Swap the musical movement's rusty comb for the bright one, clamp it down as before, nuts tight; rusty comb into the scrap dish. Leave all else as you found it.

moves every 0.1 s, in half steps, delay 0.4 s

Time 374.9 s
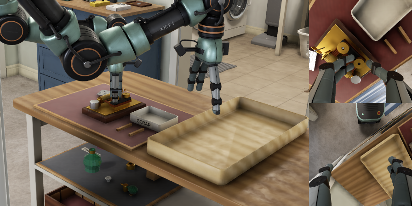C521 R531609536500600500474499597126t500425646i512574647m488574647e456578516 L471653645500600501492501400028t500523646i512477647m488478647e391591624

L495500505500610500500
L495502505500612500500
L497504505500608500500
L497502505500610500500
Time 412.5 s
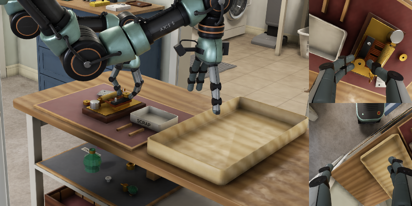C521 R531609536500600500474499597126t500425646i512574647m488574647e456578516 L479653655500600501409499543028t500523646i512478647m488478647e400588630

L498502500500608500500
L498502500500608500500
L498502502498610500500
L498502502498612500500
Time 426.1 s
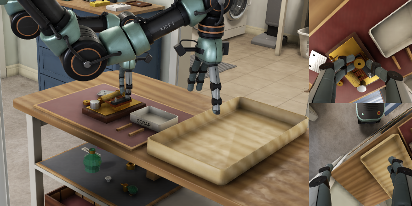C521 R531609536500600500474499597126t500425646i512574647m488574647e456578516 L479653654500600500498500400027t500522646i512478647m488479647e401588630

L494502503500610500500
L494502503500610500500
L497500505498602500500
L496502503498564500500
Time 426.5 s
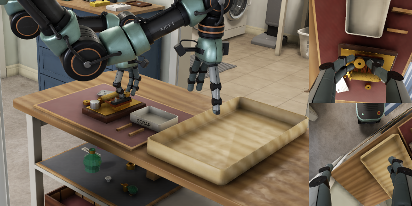C521 R531609536500600500474499597126t500425646i512574647m488574647e456578516 L479653654500600500433500426027t500523646i512478647m488478647e401588630

L496502503
hold
hold
Lt500495500i500506500m500505500
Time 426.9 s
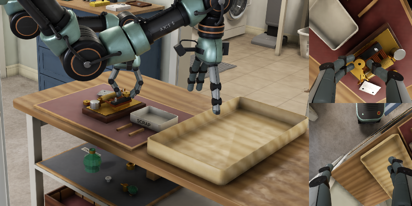C521 R531609536500600500474499597126t500425646i512574647m488574647e456578516 L479653654500600500400500497027t500523646i512478647m488478647e400588630

hold
Lt500495500m500505500
Li500506500m500505500
L496502503500498500500t500497499i500503499m500502499
L496502503500490500500t500492497i500506498m500506498
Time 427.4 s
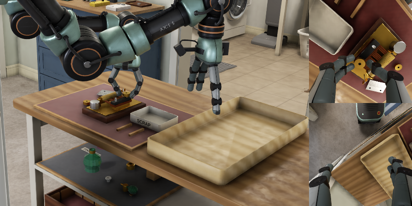C521 R531609536500600500474499597126t500425646i512574647m488574647e456578516 L479653654499600500400499507026t500522646i512479647m488479647e401588630

L496502503500454500500t500487495i500509496m500509497
L496500501502414500500t500486494i500509496m500509496
L496500501502396500500i500510496m500510496
L496500501500392498500
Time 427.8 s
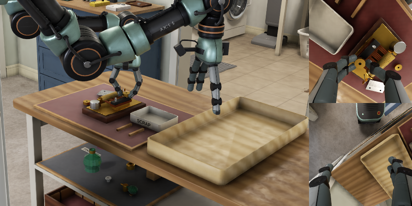C521 R531609536500600500474499597126t500425646i512574647m488574647e456578516 L479653654499600500400499505019t500519646i512484647m488483647e401588630

L498500500500388498500t500487495
L498500500500388500500
L498500500500392500500
L498500502500392500500
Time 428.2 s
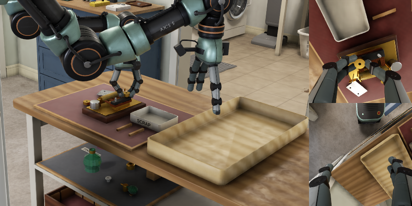C521 R531609536500600500474499597126t500425646i512574647m488574647e456578516 L479653654500600500422500438017t500517645i512484647m488483646e401588630

L498500502500392500500
L498500502502392498500
L498500502502390498500
L498500502500390500500
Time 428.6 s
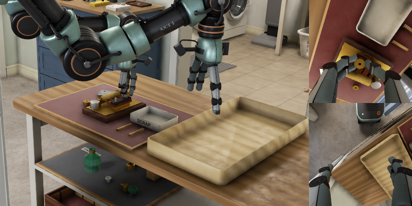C521 R531609536500600500474499597126t500425646i512574647m488574647e456578516 L479653654499600500493500400017t500517645i512484646m488483646e401588630

L498500502500390500500
L498500502500392500500
L496500503500390498500
L496500503500398498500
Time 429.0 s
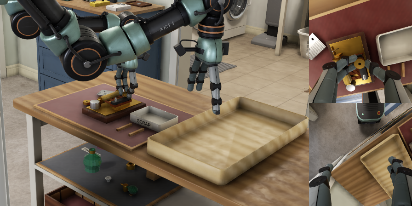C521 R531609536500600500474499597126t500425646i512574647m488574647e456578516 L480653654500600500568500427017t500517645i512484647m488483646e401588630

L496498503500436500500
L496496503500476500500
L496496501
L496496501
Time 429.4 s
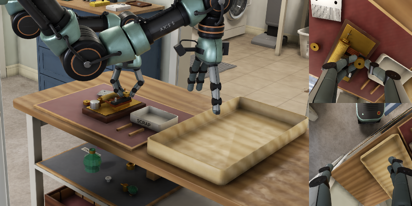C521 R531609536500600500474499597126t500425646i512574647m488574647e456578516 L480653655500600500599500489017t500517645i512484647m488483646e401588630

hold
hold
hold
L496486503t500485494i500512495m500513495
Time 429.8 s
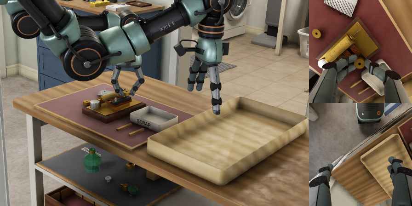C521 R531609536500600500474499597126t500425646i512574647m488574647e456578516 L480652655500600500600500508017t500517645i512484647m488483646e401588630

L494472503i500513495
L486468503500502500500
L470470502500508500500
L440482506500516500500m500513496
L410494507500524500500
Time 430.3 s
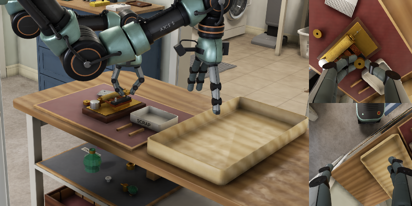C521 R531609536500600500474499597126t500425646i512574647m488574647e456578516 L480650655500600500600500508017t500517645i512484646m488483646e401588631

L392502509500530500500
L390504509498530500500
L387508508498530500500
L396516508500530500500
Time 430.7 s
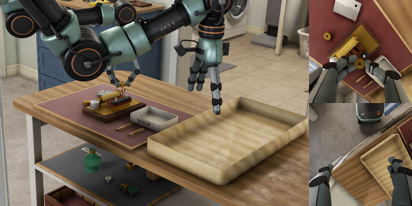C521 R531609536499600500474499597126t500425646i512574647m488574647e456578516 L474644655500600500600500501016t500517645i512484646m488483646e394588633

L408540508500526500500
L432562505500520500500
L456572505
L480568502500504500500
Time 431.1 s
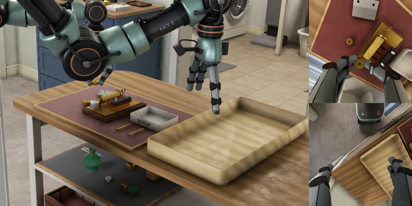C521 R531609536500600500474499597126t500425646i512574647m488574647e456578516 L448645656500600500597500475016t500517645i512484646m488483647e363580645

L494558501
L498546502
L496532503
L494520503
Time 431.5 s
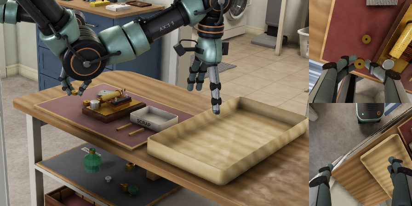C521 R531609536500600500474499597126t500425646i512574647m488574647e456578516 L436656656500600500593500464016t500517645i512484646m488483647e357579643

L496510503
hold
hold
hold
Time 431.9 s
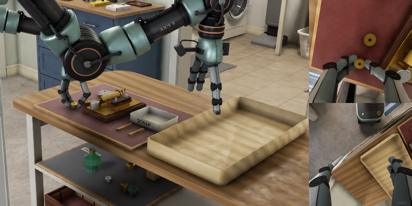C521 R531609536500600500474499597126t500425646i512574647m488574647e456578516 L435666656500600500593501463016t500517645i512484646m488483647e359583638

L496502503t500492497i500506498m500507498
L496500503t500501500i500501500m500501500
Lt500502500i500498500m500499500
Lt500502500i500497500m500497500
Lt500503500i500496500m500496500
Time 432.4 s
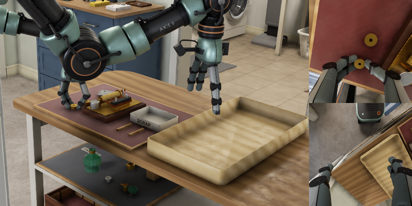C521 R531609536500600500474499597126t500425646i512574647m488574647e456578516 L435667656500600500593501463017t500517645i512484646m488483647e360583637

Lt500504500i500494500m500495500
hold
Li500497500m500498500
hold
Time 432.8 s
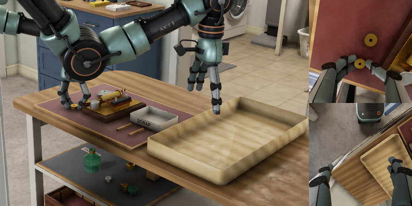C521 R531609536500600500474499597126t500425646i512574647m488574647e456578516 L435666656500600500593500463022t500520645i512482647m488481647e360583638

hold
L496482503t500502500i500498500m500498500
L496460503
L496448503
L500442502
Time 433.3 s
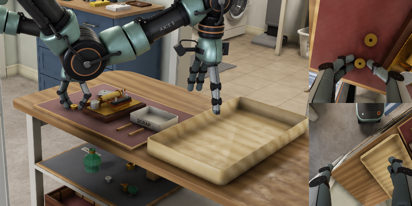C521 R531609536500600500474499597126t500425646i512574647m488574647e456578516 L435666656500600501593500463030t500524645i512477647m488477647e359583638

L515434501500504500500
L534432497498510500500
L562448494498518500500
L586470489500524500500
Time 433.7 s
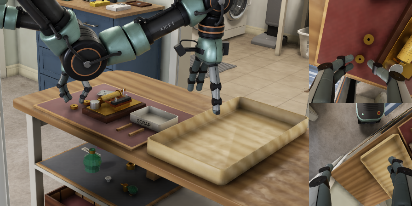C521 R531609536500600500474499597126t500425646i512574647m488574647e456578516 L436657656500600501593500463033t500525645i512475647m488475647e357579643

L597488485500526500500
L599498485500526500500
L597502485500526500500
L589506487500524500500
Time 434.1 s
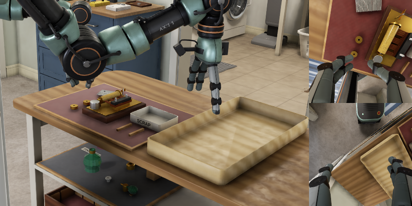C521 R531609536500600500474500597126t500425646i512574647m488574647e456578516 L447644655500600500589500454033t500526645i512475647m488475647e368583642

L556518493500516498500
L522530500502508498500
L503526504
L496512503
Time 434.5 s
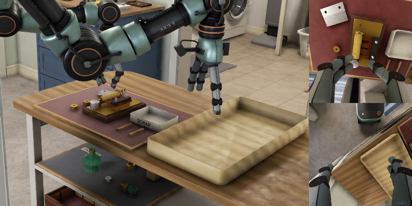C521 R531609536500600500474499597126t500425646i512574647m488574647e456578516 L469643651499600500578501437033t500526645i512475647m488475647e392589631

L496506503
L496504503
hold
hold
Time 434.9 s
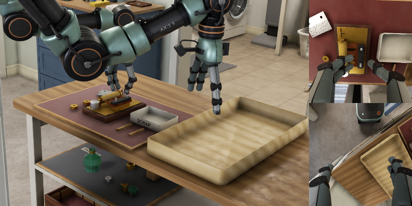C521 R531609536500600500474499597126t500425646i512574647m488574647e456578516 L475648650499600500574501433033t500526645i512475647m488475647e395590629

L494514503
L494526501
L496528501
L498524502
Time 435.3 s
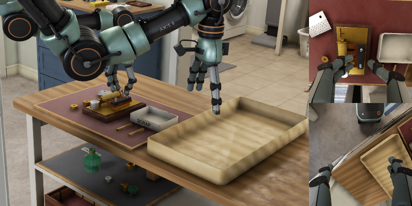C521 R531609536500600500474499597126t500425646i512574647m488574647e456578516 L475648650500600500574501433033t500526645i512475647m488475647e395590628

L496518503
L496514501
L496510501
hold
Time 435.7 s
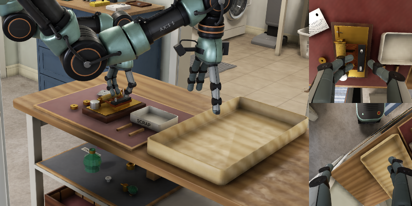C521 R531609536500600500474499597126t500425646i512574647m488574647e456578516 L475652650500600500574501433033t500526645i512475647m488475647e396590628

hold
Lt500496500i500505500m500505500
Lt500495500m500506500
Lt500495500i500505500
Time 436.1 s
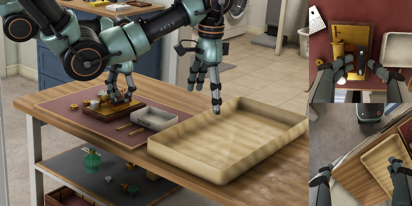C521 R531609536500600500474499597126t500425646i512574647m488574647e456578516 L475655650500600501574501433033t500526645i512475647m488475647e396590627

Lt500495500i500505500m500506500
Lt500495500i500505500m500506500
Lt500495500i500505500m500506500
Lt500495500i500505500m500506500
Lt500499500i500505500m500503500
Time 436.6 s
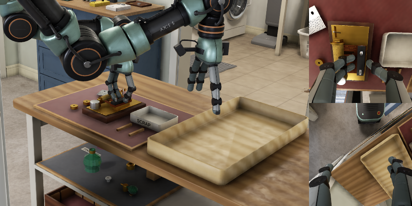C521 R531609536500600500474499597126t500425646i512574647m488574647e456578516 L475655650500600501574501433025t500521645i512480647m488480647e396590627

Li500501500m500502499
Lt500490496i500507497m500509496
Lt500479491i500514494m500516493
Lt500473485i500520490m500521490
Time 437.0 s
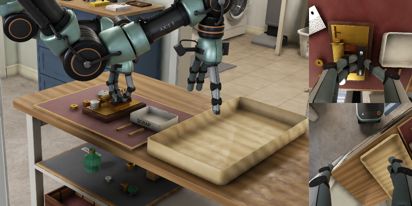C521 R531609536500600500474499597126t500425646i512574647m488574647e456578516 L475655650500600501574501433014t500516646i512485647m488485648e396590627

Lt500479489i500516493m500518492
Lt500485492i500512495m500514494
L494504501
Lt500484491i500513494
Lt500483491i500514494m500515493
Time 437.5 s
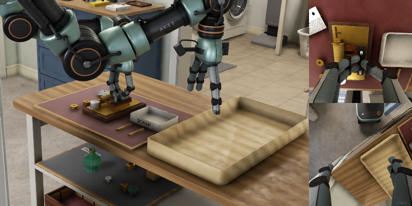C521 R531609536500600500474499597126t500425646i512574647m488574647e456578516 L475655650500600501574500433002t500509643i512490645m488490645e396590627

hold
Lt500481490i500515493m500516493
Lt500481489m500517492
L496498503
L496492503
L496482503
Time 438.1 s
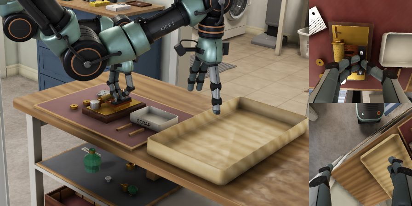C521 R531609536500600500474499597126t500425646i512574647m488574647e456578516 L475655650500600501574501433002t500510643i512491645m488491645e396590627

L496472501
L496468503
L494468503
L486468511
L473472519
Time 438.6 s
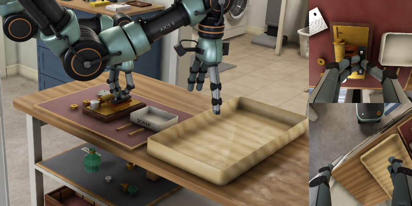C521 R531609536500600500474499597126t500425646i512574647m488574647e456578516 L475653650500600500574500433002t500510643i512491645m488491645e396590628

L446482539
L423496556
L413502564
L409504567
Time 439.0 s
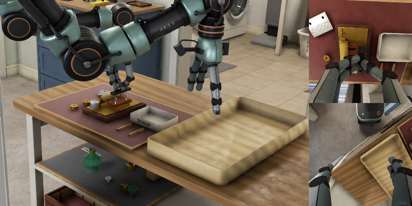C521 R531609536500600500474499597126t500425646i512574647m488574647e456578516 L474645651500600501574501433002t500510643i512491645m488491645e394589630

L411506566
L411514564
L418536559
L430558550500498500500
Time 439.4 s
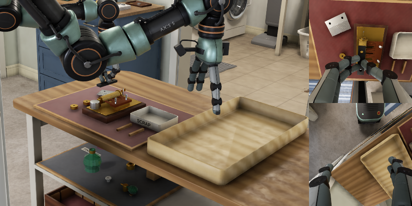C521 R531609536500600500474499597126t500425646i512574647m488574647e456578516 L460643661500600501574501433002t500510643i512491645m488491645e379584643

L452570534
L475570517
L489562506
L494546501
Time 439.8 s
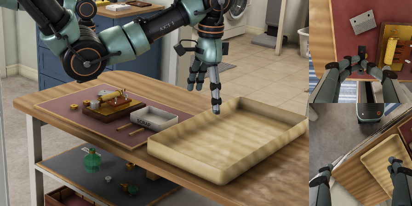C521 R531609536500600500474499597126t500425646i512574647m488574647e456578516 L442646674500600500574500433002t500510643i512491645m488491645e363571657

L496532501
L496520503
L496510503
hold
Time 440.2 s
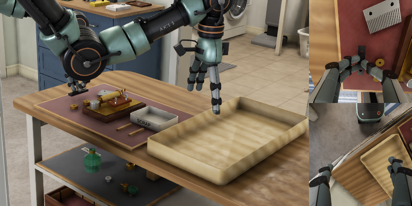C521 R531609536500600500474499597126t500425646i512574647m488574647e456578516 L436662679500600500575500434002t500510643i512491645m488491645e364576652

hold
hold
Lt500487493i500509495m500510495
Lt500501499i500497499m500498499
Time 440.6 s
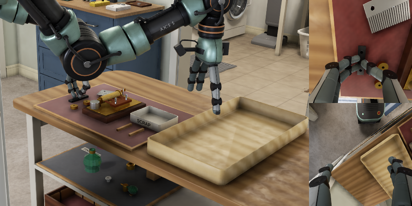C521 R531609536500600500474499597126t500425646i512574647m488574647e456578516 L436665679500600500575500434002t500510643i512491645m488491645e365577651

Lt500511502i500489501m500489501
Lt500514502i500488502m500487501
Lm500489502
Lt500505501m500495501
hold
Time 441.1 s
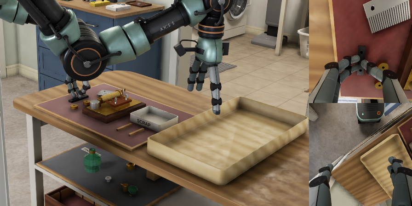C521 R531609536500600500474499597126t500425646i512574647m488574647e456578516 L436665679500600501575501434003t500510643i512490644m488490645e365577651

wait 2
L496480501t500509500i500491500m500492500
L498456500500502500500t500517500i500483500m500483500
L504438497500510500500t500524500i500476500m500476500
L512428489498522500500t500522500i500478500m500478500
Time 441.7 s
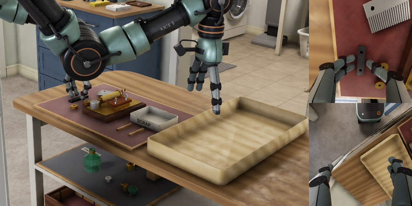C521 R531609536500600500474499597126t500425646i512574647m488574647e456578516 L436665679500600501575501434027t500522645i512479647m488479647e365577651

L532428475498544500500
L554438461500568500500
L570462452500586500500
L579482446498596500500
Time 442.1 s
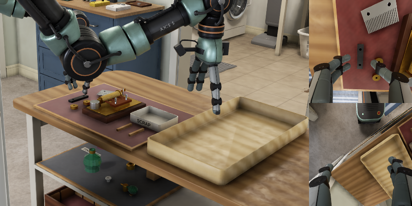C521 R531609536500600500474499597126t500425646i512574647m488574647e456578516 L437657678500600501573501431055t500537646i512465647m488465647e362573655

L582494441498600500500
L582500441500600500500
L580504442500600500500
L571506447500592500500
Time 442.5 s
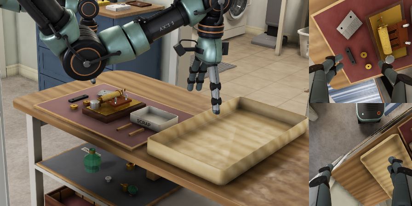C521 R531609536500600500474500597126t500425646i512574647m488574647e456578516 L448644670500600501532501405083t500551646i512451647m488451647e368576654

L548520466500564498500
L522532486500532498500
L504528497500512500500
L496514503
